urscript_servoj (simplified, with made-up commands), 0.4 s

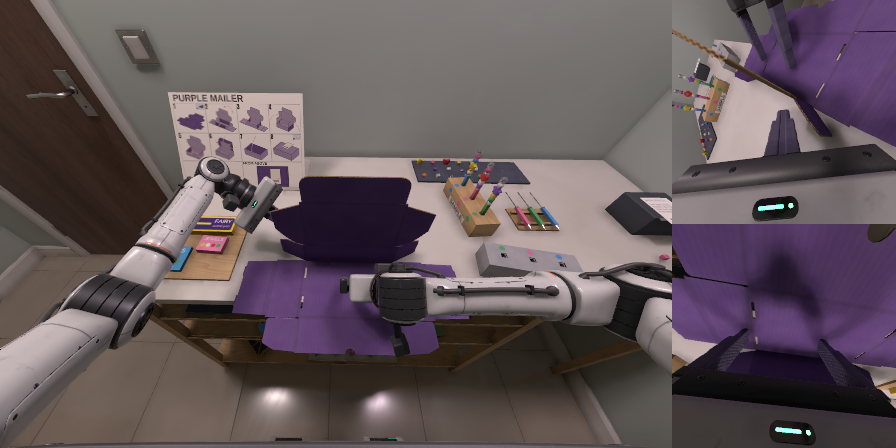R joints 57 32 -91 121 24 -89 91, 432 -90 799, 54 -1 -84, 1 100 0, 128. L joints 48 16 -25 54 80 -94 45, 545 77 843, -14 -76 -64, -56 59 -59, 0. Torso joints 360. Base. Head 0 48. Camera 147 1 1327, 67 0 -74, 0 -100 0
right: servoj([0.9871, 0.5596, -1.5860, 2.1196, 0.4147, -1.5613, 1.5906])
right: rq_move(0)
left: servoj([0.8292, 0.2754, -0.4443, 0.9510, 1.3917, -1.6338, 0.7909])
left: rq_move(255)
set_torso([0.360])
set_base([0.000, 0.000, 0.0000])
set_head([0.0010, 0.8391])

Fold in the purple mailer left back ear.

right: servoj([1.0437, 0.5339, -1.4541, 1.9144, 0.8534, -1.5206, 1.3635])
left: servoj([0.9149, 0.2729, -0.4985, 0.8488, 1.3395, -1.6368, 0.5095])
set_head([-0.0011, 0.8381])
